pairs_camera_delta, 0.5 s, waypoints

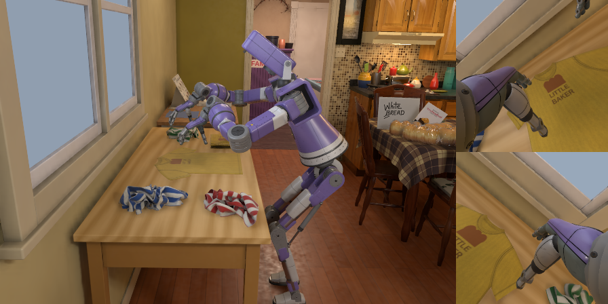R -257 -154 2097, -7 96 27, -98 -2 -21, 96, tips 15 -12 123, 21 106 124, 4 106 125, -13 107 122. L -170 -50 1873, -2 95 30, 100 2 2, 96, tips 15 12 123, 21 -106 124, 4 -106 125, -12 -107 122. Base. Camera 1450, 2 -95 -30

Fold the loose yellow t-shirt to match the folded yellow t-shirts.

R: position x=+7 y=-2 z=-37 rotation rx=+2.6 ry=-10.3 rz=-6.2 thumb thumb_x=+0 thumb_y=+0 thumb_z=+0 index index_x=+0 index_y=+0 index_z=+0 ring ring_x=+0 ring_y=+0 ring_z=+0 | L: position x=+0 y=+0 z=+0 | base forward=+0 left=+0 turn_left=+0.0
